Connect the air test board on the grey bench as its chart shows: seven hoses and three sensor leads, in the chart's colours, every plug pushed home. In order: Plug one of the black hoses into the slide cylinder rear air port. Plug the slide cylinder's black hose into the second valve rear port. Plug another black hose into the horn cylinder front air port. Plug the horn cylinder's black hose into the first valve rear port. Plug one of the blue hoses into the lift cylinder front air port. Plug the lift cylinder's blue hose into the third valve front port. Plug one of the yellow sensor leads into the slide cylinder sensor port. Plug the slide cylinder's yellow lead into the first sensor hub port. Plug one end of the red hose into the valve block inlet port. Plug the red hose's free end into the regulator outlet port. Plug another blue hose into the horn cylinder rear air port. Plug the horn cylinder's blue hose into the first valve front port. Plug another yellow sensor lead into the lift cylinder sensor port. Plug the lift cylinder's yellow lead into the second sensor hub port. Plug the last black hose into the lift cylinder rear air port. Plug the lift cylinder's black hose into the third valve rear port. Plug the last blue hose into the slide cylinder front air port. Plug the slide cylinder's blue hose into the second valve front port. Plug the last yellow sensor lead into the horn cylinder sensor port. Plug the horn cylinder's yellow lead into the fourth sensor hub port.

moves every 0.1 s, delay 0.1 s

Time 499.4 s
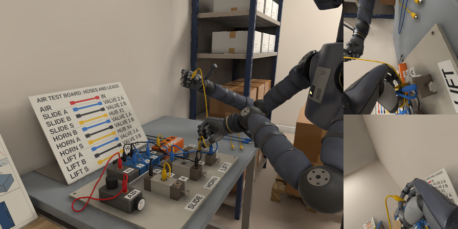C515 R522528508500493400410456503000t518536605i519556607m506545563r490543556l478542551e615575566 L524584463421561497507504400001t518465607i518444609m506455563r490457556l478459551e578569364

hold
hold
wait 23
L499507498
L499509498
L499510498
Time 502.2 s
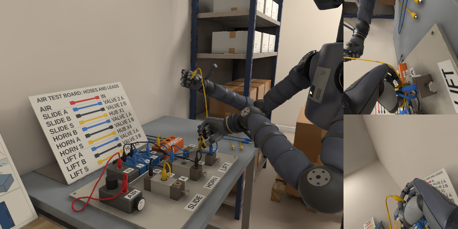C515 R522528508500493400410456503000t518536605i519556607m506545563r490543556l478542551e615575566 L524584463421561497507504400001t517465607i518444609m506455563r490457556l478459551e578569364

L499511497
L499512497
L499514497
L498515496
L498514496
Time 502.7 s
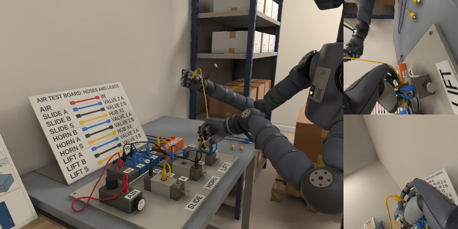C515 R522528508500493400410456503000t518536605i519556607m506545563r490543556l478542551e615575566 L525585463421561498507505400000t516465606i518444610m506455563r490457556l478459551e579570363

L499512496
hold
hold
hold
hold
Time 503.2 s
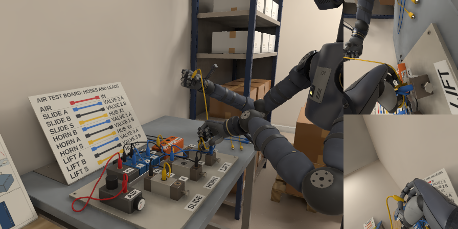C515 R522528508500493400410456503000t518536606i519556607m506545563r490543556l478542551e615575566 L524586463421561498507505400000t515464606i518443610m506455563r490457556l478459551e579570363

L499507498
L500502499
L500499500
L500497500
L500497500
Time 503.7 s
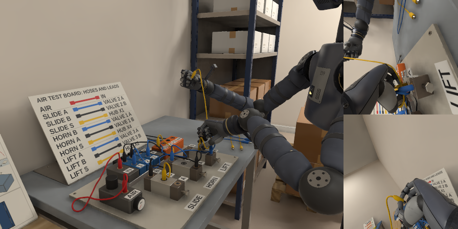C515 R521529508500493400410456503000t518536606i519556607m506545563r490543556l478542551e615575566 L524586463422562497507504400000t516465606i518444610m506455563r490457556l478459551e578570364

Lt504480487i505521484
Lt503480488
Lt503482489i504520486
Lt502485492i503516490m500500499l500499499
Lt502489494i503513492
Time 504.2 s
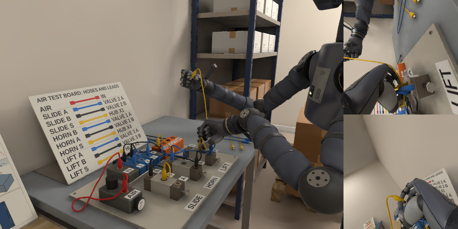C515 R521528508500493400410456503000t518536606i519556607m506545563r490543556l478542551e615575566 L524586463421562497507504400000t517465607i518444610m506455563r490457556l478458551e578570364

L501498500t502487493i503514491
L501497500t502486492i503515490
Lm500500501
hold
Rt503518491i505481484 Lt501485491i503516489
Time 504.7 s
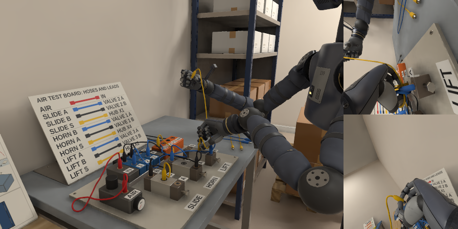C515 R521528508500493400410456503000t518536606i519556607m506545563r490543556l478542551e615575566 L524585463421562497507504400001t518465607i518444610m506455562r490457555l478458550e578570364

Li504516489
Lt501484491
Ll500501501
hold
hold
hold
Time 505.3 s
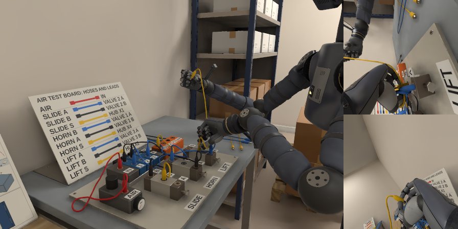C515 R521528508500493400410456503000t518536605i519556607m506545563r490543556l478542551e615575566 L524585463421562497507504400001t518465607i518445610m506455563r490457556l478458551e578570364

hold
hold
hold
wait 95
Rt503517492
hold
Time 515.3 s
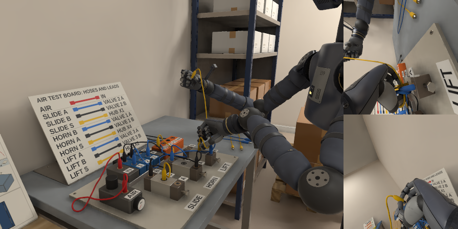C515 R521529508500493400410456503000t518535606i519556607m506545563r490543556l478542551e615575566 L524585463421562497507504400001t518465607i518445610m506455563r490457556l478458551e578570364

hold
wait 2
L501500500
L501501500
Lt501489494i502510492m500500502r500501502l501500501
Lt500498498i500499496m500501507r500502506l501502505
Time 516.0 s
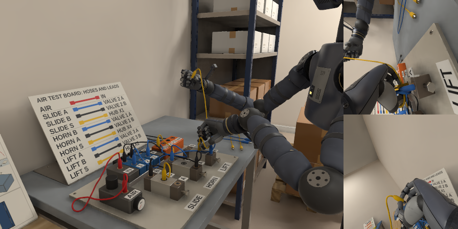C515 R521528508500493400410456503000t518535606i519556607m506545563r490543556l478542551e615575566 L524585463421561497507504400000t517465607i518444610m506455563r490457556l478459551e578570364

L501501500t500505499i499491497r500501506
Lt500507500i499491498r500502508l501502506
Lt500508501i499491500m500500502
Lt500506501i499494501m500500502
Lm500501505l500500502
